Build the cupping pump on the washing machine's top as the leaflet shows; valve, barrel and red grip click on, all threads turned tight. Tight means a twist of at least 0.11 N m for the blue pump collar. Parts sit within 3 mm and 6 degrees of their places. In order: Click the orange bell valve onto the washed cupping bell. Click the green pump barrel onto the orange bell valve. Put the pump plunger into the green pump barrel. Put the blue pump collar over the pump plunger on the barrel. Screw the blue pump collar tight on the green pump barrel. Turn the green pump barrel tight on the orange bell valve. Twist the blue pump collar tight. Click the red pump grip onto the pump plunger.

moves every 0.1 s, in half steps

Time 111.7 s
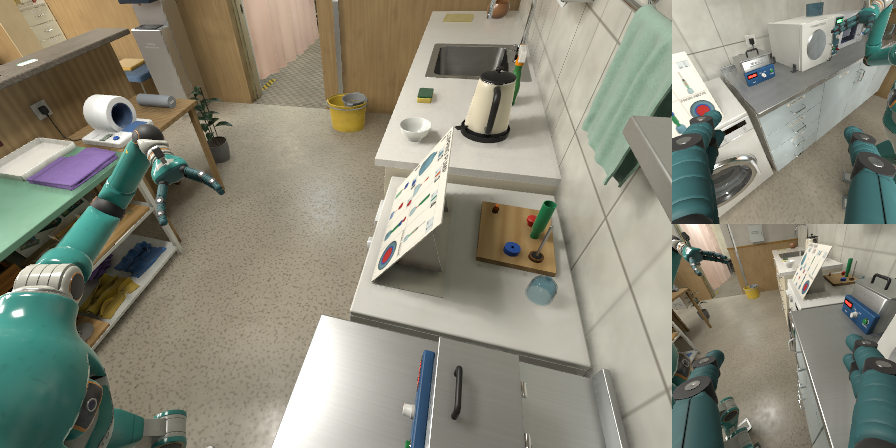C545 R421632252534538586592505462126t500425646i512574647m488574647e392682180 L400629405556539427418515444126t500575645i512426647m488426647e315658441

hold
R500496500 L500494500
R498482500e506486504 L498482500e518502499
R498468500500500498500e505472508 L496468500500500498500e526498498
R498456500e504462506 L498456498e524482498
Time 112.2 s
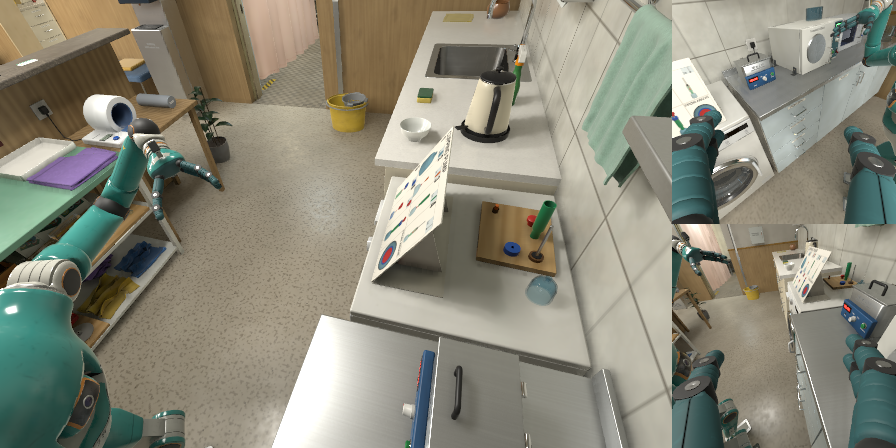C545 R421626252534537586592504462126t500425646i512574647m488574647e393678181 L400623405557538427418515444126t500575645i512426647m488426647e318658440

R498448500e506452502 L498446498e524468498
R498446498500500498500e504450502 L498444500500500498500e518462497
R498454500e498458504 L498454500e510464497
R498456500e496458506 L498456500e508462497
R498456500e492460505 L498456500e506460494
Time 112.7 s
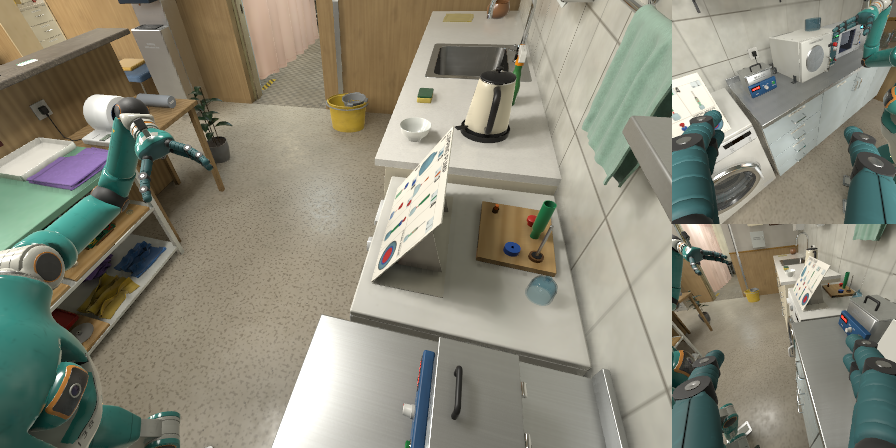C545 R420612251534537586592503462126t500425646i512574647m488574647e394665182 L399609405557538427418516445126t500575645i512426647m488426647e322648440

R498458500e490460505 L498456500e504460494
R498458500500500498500e488460505 L498456500e503460492
R500462500e486464507 L500464500e501462492
R500462500500500500500e482460505 L500462500e501460490
R502470500500500502500e478466505 L504472500e499464488
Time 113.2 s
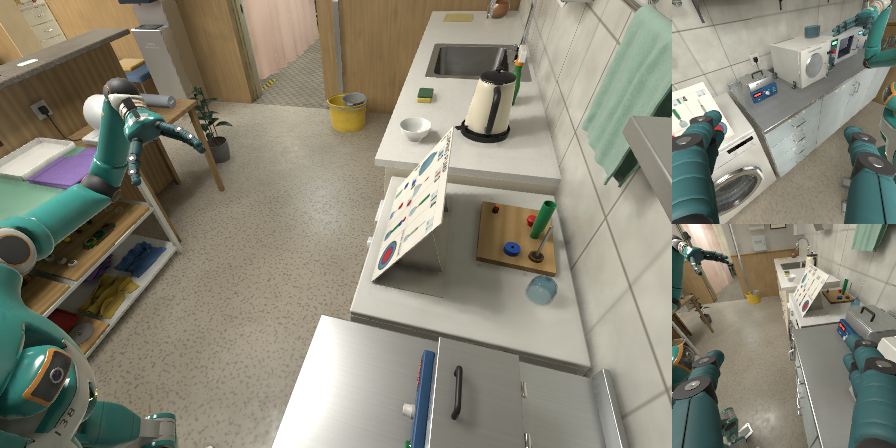C545 R420601251534536587593503462126t500425646i512574647m488574647e390654183 L399597405557538427418517445126t500575645i512426647m488426647e323637437

R506484500500500504500e472474506 L508486501500500502500e497470486
R508500503500500506500e478488501 L510502503500500504500e501488490
R506506502 L506508502e504500496
R504506500
hold
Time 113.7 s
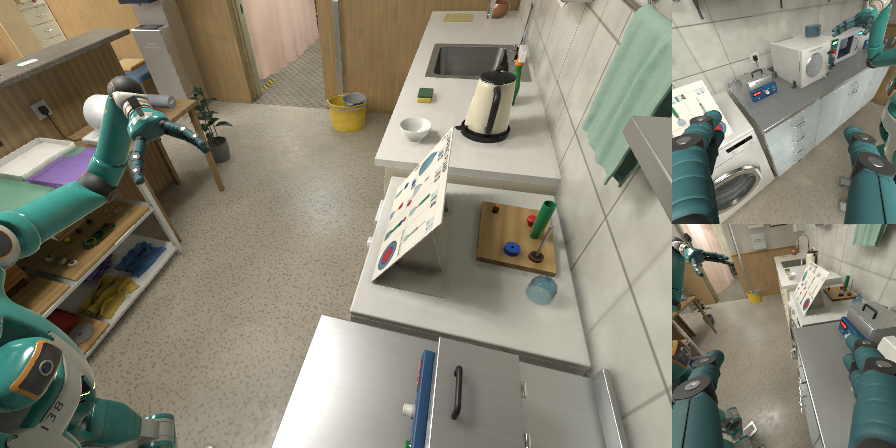C545 R421601252533537587592506462126t500425646i512574647m488574647e386651184 L401598405556538427418515445126t500575645i512426647m488426647e323634435

hold
L498496500 E500523
hold
hold
hold
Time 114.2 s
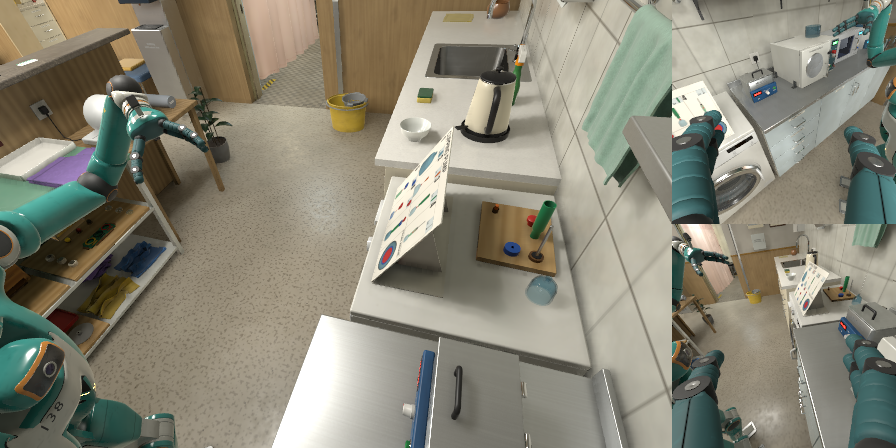C545 R421601252533537587592505462126t500425646i512574647m488574647e386651184 L401598405556538427418515445126t500575645i512426647m488426647e323634435

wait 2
R500498500
hold
B501502498
B501504497
B501506495
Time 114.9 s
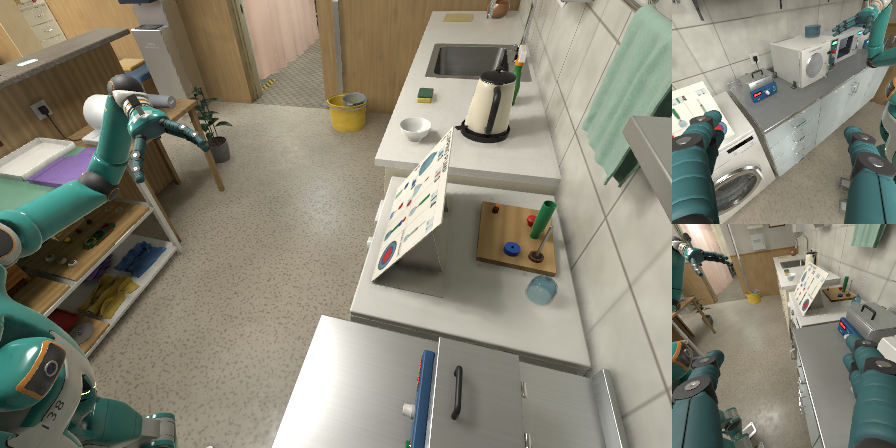C545 R421600252534537586592505462126t500425646i512574647m488574647e386651184 L401597406556539427418515445126t500575645i512426647m488426647e324634436

B502508494
B503510493
B503511492
L500500502500500502500 B504513490
B504515488
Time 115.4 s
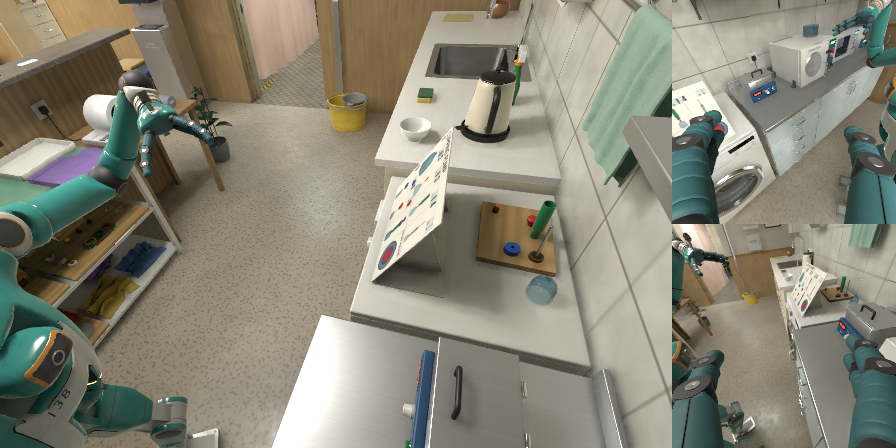C545 R419600255537537585591505459126t500425646i512574647m488574647e383651188 L405597409553539425416514448126t500575645i512426647m488426647e328633442

B504516487
B505518486
B506520485
L502500500 B506521484
B506522483
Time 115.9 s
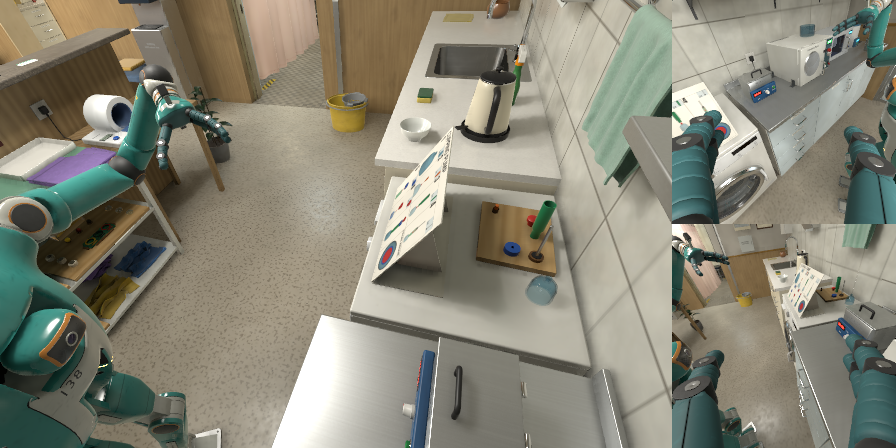C545 R417600261542537583588505453126t500425646i512574647m488574647e377651196 L412597416549539422413514453126t500575645i512426647m488426647e337633453

B507524482
B507525480
B508527479
B508528478
B509529478
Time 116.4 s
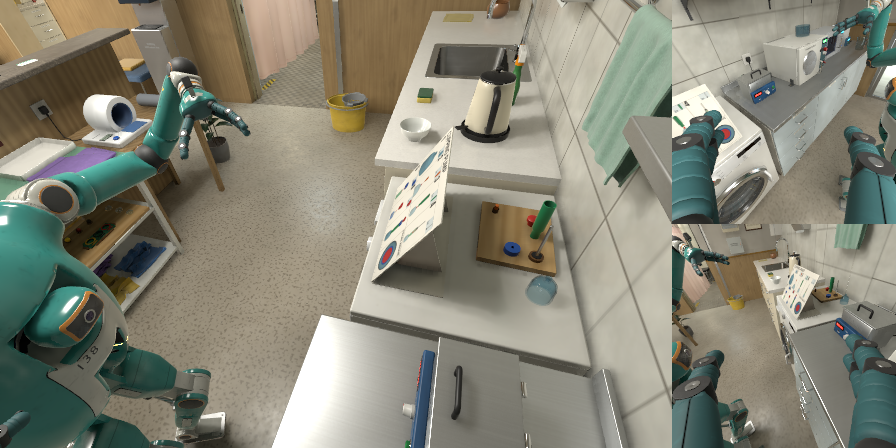C545 R415600269548537579584505446126t500425646i512574647m488574647e369651207 L422597424542539418409514460126t500575645i512426647m488426647e349633466

B509531476
B509532476
B509533474
B510533474
B510534473
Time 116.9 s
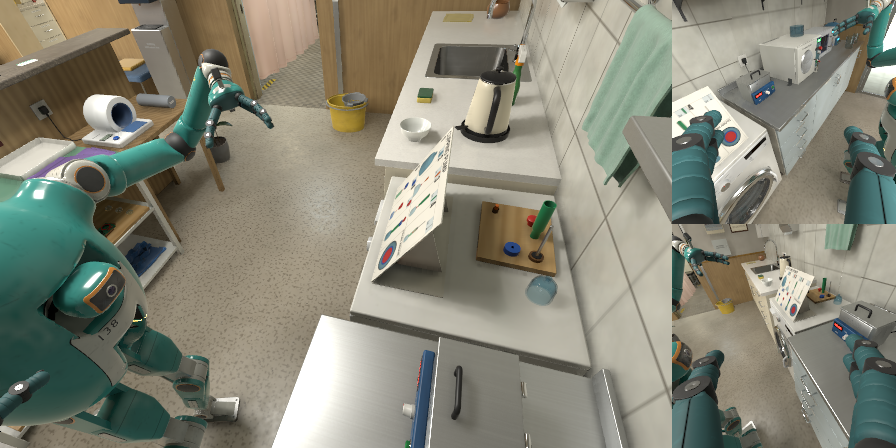C545 R413600279556537574579505438126t500425646i512574647m488574647e361651222 L434597432534539414406514469126t500575645i512426647m488426647e367633481

B511535473
B511536472
B511537471
B511537471
B511538471
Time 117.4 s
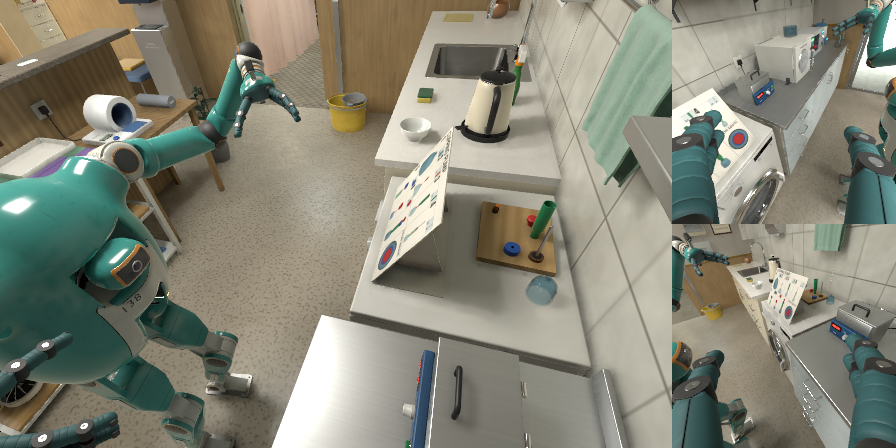C545 R411600291564537568571505430126t500425646i512574647m488574647e354651239 L450597441524539411403514480126t500575645i512426647m488426647e388633497

B511539470
B511539470
B512539470
B512539469
B512540469
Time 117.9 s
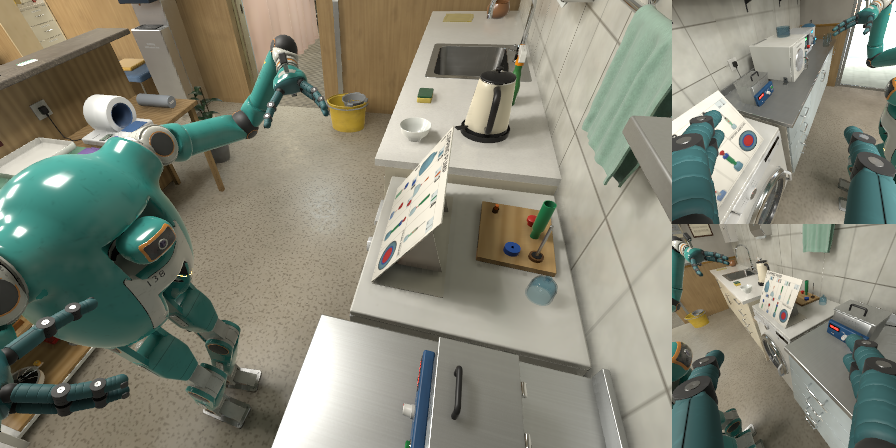C545 R412600303571537560563505422126t500425646i512574647m488574647e349651259 L468597447513539409401514492126t500575645i512426647m488426647e413633511

B512540469
B512540469
B511539469
B511539470
B512539470
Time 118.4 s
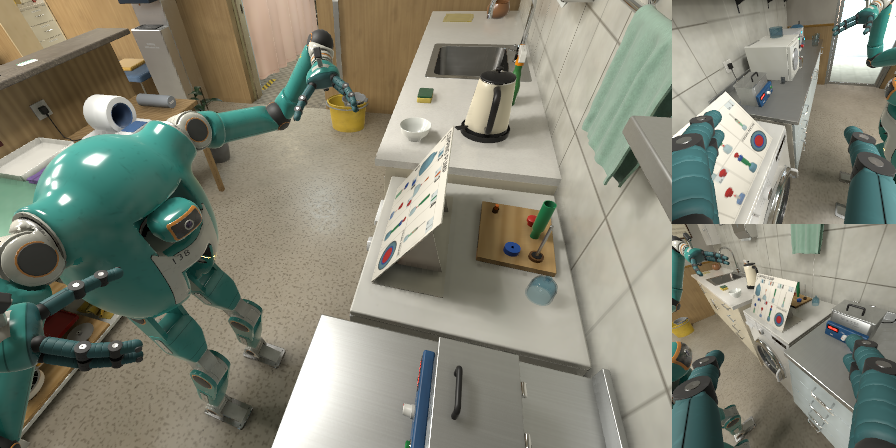C545 R413600316578537551553505415126t500425646i512574647m488574647e345651279 L486597452503539408401514503126t500575645i512426647m488426647e439633521

B512539470
B512538470
B511538471
B511537471
B511537471
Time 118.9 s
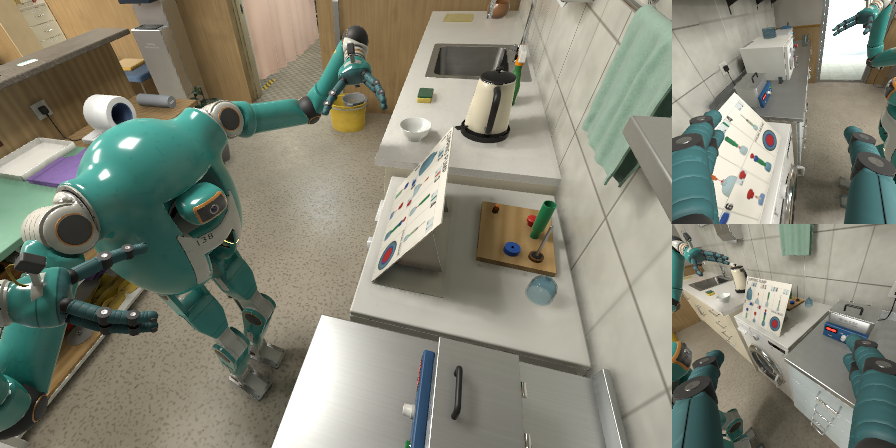C545 R416600328583537541543505410126t500425646i512574647m488574647e345651299 L505597455492539408402514515126t500575645i512426647m488426647e466633529

B510536472
B510535473
B510534474
B510533474
B510532475
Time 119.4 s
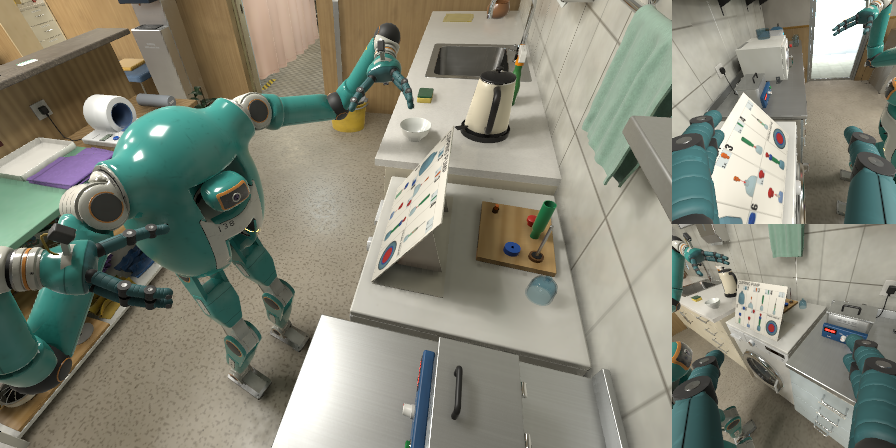C545 R420600338587537533533505406126t500425646i512574647m488574647e346651317 L521597455483539410404514525126t500575645i512426647m488426647e490633533

B509532475
B509531476
B508529478
B508527479
B508526479
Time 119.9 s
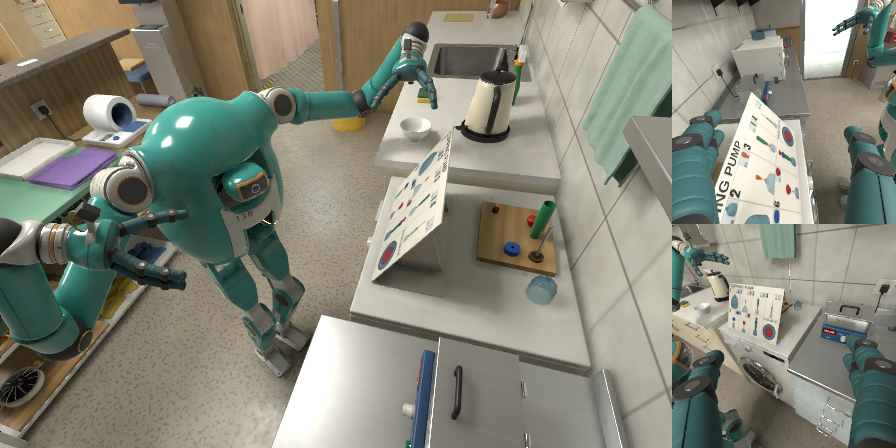C545 R424600346589537525525505403126t500425646i512574647m488574647e349651332 L535597454475539411407514533126t500575645i512426647m488426647e512633534

B507525480
B506524482
B506522484
B506520484
B505519485
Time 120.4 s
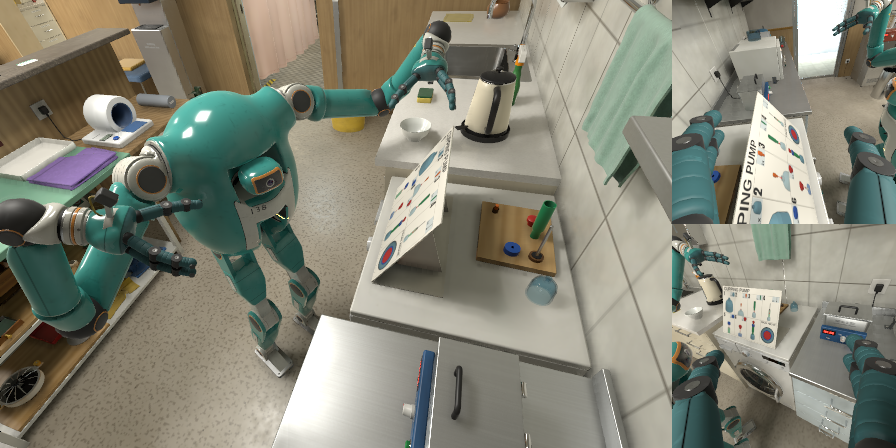C545 R428600352591537519518505402126t500425646i512574647m488574647e351651344 L546597452469539413409514539126t500575645i512426647m488426647e528633534

B505517487
B505515488
B504514489
B503513490
B503511492
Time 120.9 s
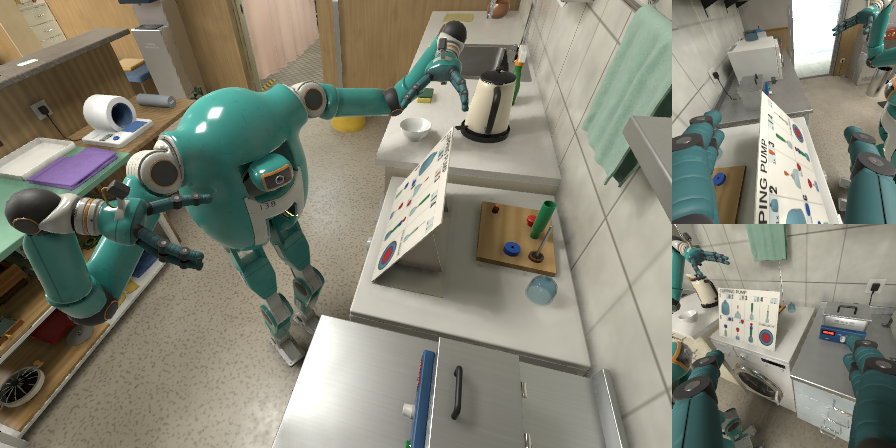C545 R430600356592537515514505401126t500425646i512574647m488574647e354651351 L552597451465539415411514543126t500575645i512426647m488426647e539633533

B502509493
B502507495
B502505496
B501503497
hold
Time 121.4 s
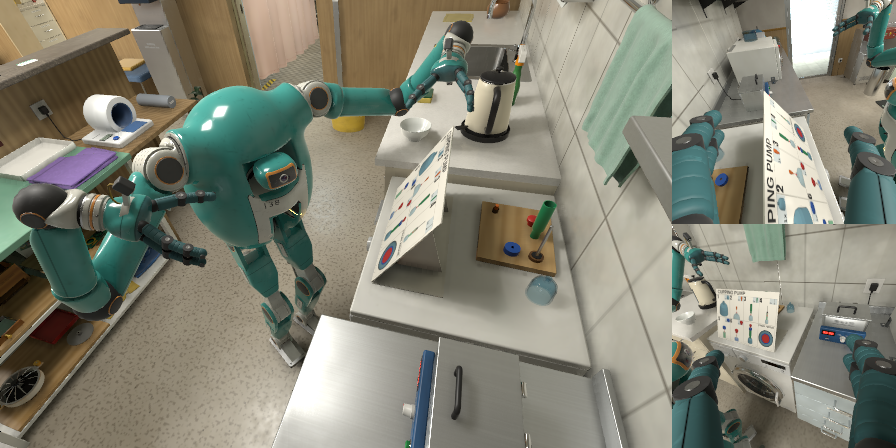C545 R432600357592537513512505401126t500425646i512574647m488574647e355651354 L555597450464539415412514545126t500575645i512426647m488426647e544633533

hold
hold
hold
hold
L512496500501496498500t500494500i500506500m500506500
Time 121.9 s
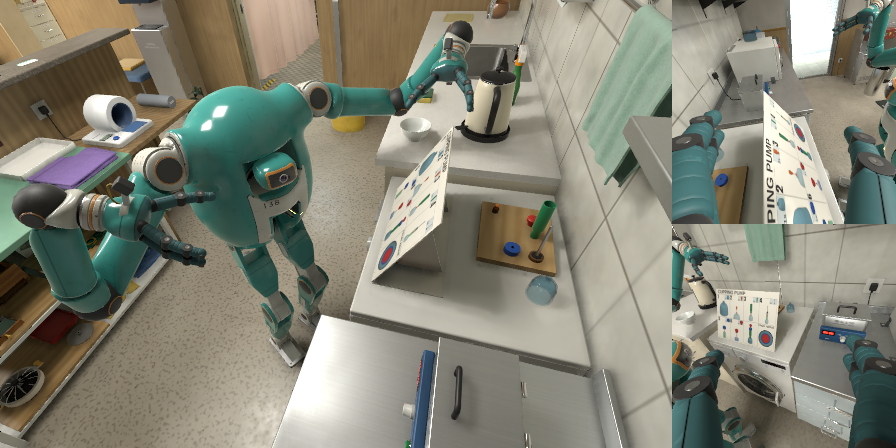C545 R431600357592537513512505401126t500425646i512574647m488574647e355651354 L555597450464539415411514544126t500575645i512426647m488426647e544633533

L523492501504490493500t500488500i500512500m500512500
L544496502507482485500t500488500i500512500m500512500
L563502502512474482500t500490500i500511500m500511500
L577516502516466479500t500493500i500511500m500511500
L587528502520460477500t500495500i500511500m500511500
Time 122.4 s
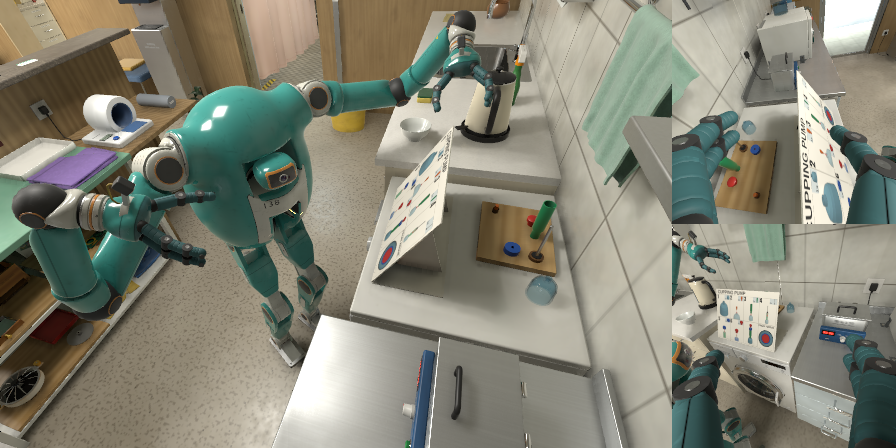C545 R431600357592537513512505401126t500425646i512574647m488574647e355651354 L572599451491552415406525525096t500559646i512445647m488445647e544626536

L587542502524460477500t500495500i500511500m500511500
L585548501525462480500t500494500i500511500m500511500
L581556500524464485500t500492500i500511500m500511500
L577564500525468487500t500492500i500511500m500511500
L569566500523472491500t500491500i500512500m500512500
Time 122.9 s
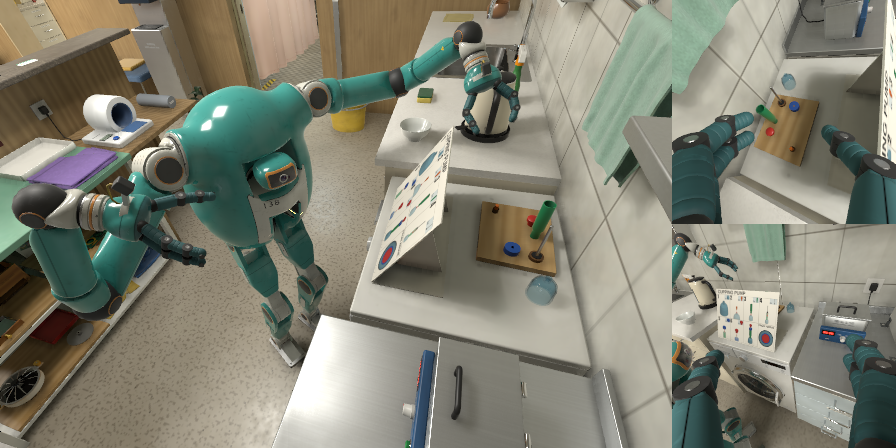C545 R431600357592537513512505401126t500425646i512574647m488574647e355651354 L595615451526569433407536502070t500549646i512461647m488461647e544619539

L562564500519476493500t500491500i500512500m500512500
L545556501514484497500t500491500i500512500m500512500
L532542499508490498500t500491500i500513500m500513500
L517526499504494498500t500489500i500506500m500506500
L507514500503496499500t500488500i500506500m500506500
